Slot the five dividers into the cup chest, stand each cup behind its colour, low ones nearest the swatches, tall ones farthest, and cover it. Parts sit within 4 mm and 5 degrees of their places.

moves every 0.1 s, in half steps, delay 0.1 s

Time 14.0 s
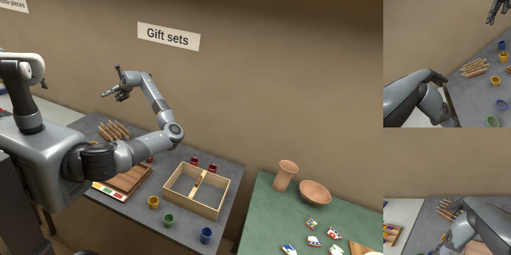C532 R402623511410544503528552580096t517487622i529606623m506607625r487541567e491628424 L304628508500600499461499408096t517513622i529394623m506393625r487460567e268645432

R569430480473534599500e546560420
R592428480470536601500e544554410
R614430480466538604500e539550403
R635440480462538607500e534542396
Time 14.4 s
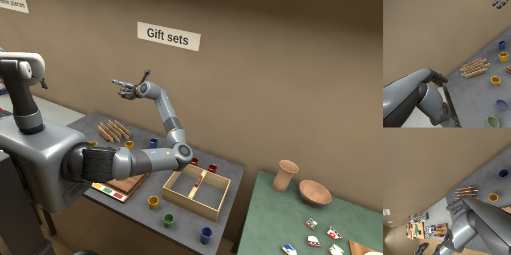C532 R418606507407475527497578562096t517487622i529606623m506607625r487541567e500639405 L304628508500600499461499408096t517513622i529394623m506393625r487460567e268645432

R649454478460538608500e528534390
R659472477458538607500e520528389
R662492474458540607500e513514392
R661516473456540606500e510502390
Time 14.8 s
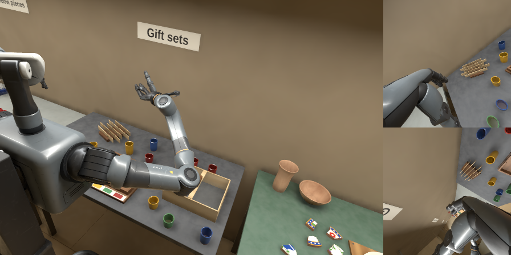C532 R453595504460433563449573545096t517487622i529606623m506607625r487541567e505644381 L305628507500600499461500408096t517513622i529394623m506393625r487460567e268645432

R652540469454538605500e504490396
R638564464453540604500
R622586457453542599500
R602604452453544595500e493464418
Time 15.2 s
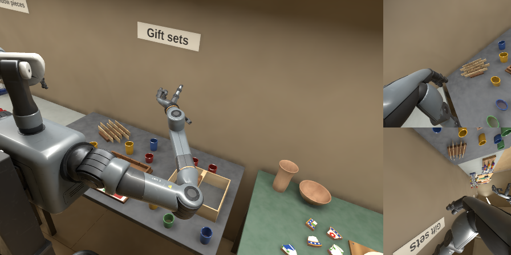C532 R487606497529457585418535546096t517487622i529606623m506607625r487541567e506638359 L305628507500600499461500408096t517513622i529394623m506393625r487460567e268645432

R581618445452546592500e492458428
R566624438452550592500e492454442
R565610437460556590500e492470460
R566582442469562585500e494494481
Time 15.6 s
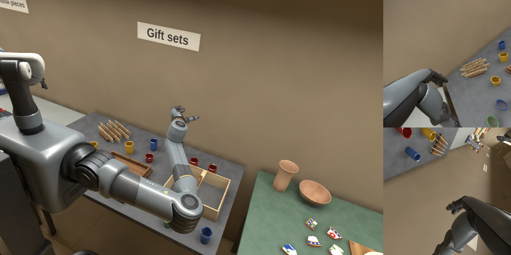C532 R507636483568529567431495572096t517487622i529606623m506607625r487541567e504630346 L304628507500600499461500408096t517513622i529394623m506393625r487460567e268645432

R563558449477562583500e496514495
R551544454482558578500e496528503
R535536455485552571500e495534509
R517532459485546567500e496536512
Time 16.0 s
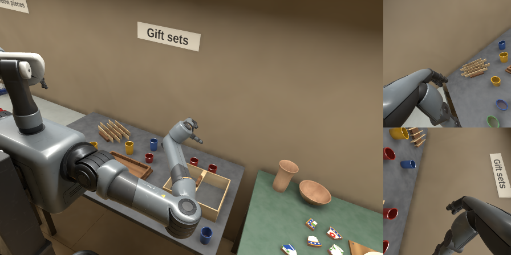C532 R517648472561571535471480593096t517487622i529606623m506607625r487541567e503635346 L304628507500600500461500408096t517513622i529394623m506393625r487460567e268645432

R503530463484538561500e496536512
R493524467485530555500e496530512
R484522469486526549500e496526512
R478516473485520542500e496522512
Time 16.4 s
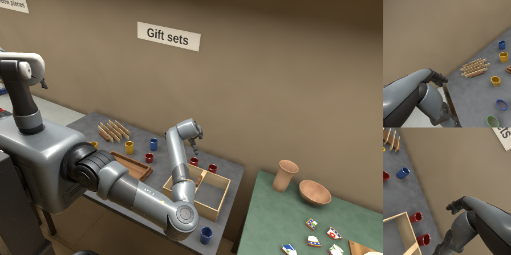C532 R516655463529595513505485599096t517487622i529606623m506607625r487541567e502642348 L304628507500600500461500408096t517513622i529394623m506393625r487460567e268646432

R478512477487514534500e497518510
R481508481490510528500e497514510
R483506485491508522500e498512508
R488504489494504515500
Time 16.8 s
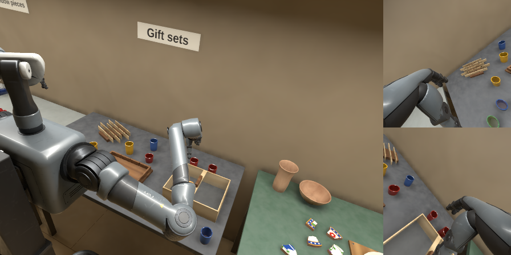C532 R510658458504600502518498598096t517487622i529606623m506607625r487541567e501646350 L304628507500600500461500408096t517513622i529394623m506393625r487460567e268645432

R494502495495502509500
hold
hold
R500500500 L511510508500502500500t500498501i500502501m500502500e492488489
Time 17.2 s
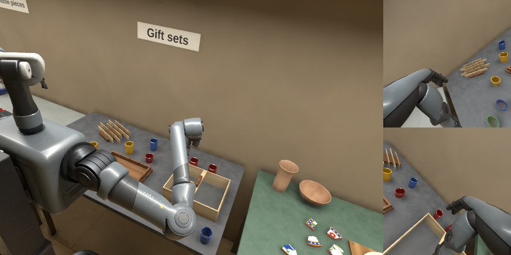C532 R509659457500600500519500598096t517487622i529606623m506607625r487541567e501646350 L304628507500600500461500408096t517513622i529394623m506393625r487460567e268645432

L525522517t500493502i499507501m500508500e488482485
L543538529503504499500t500489502i499511501m500512500e494486495
L557550541503508499500t500489501i499512500m500512500
L570562552503510499500t500488500i499511500m500512500e509504523
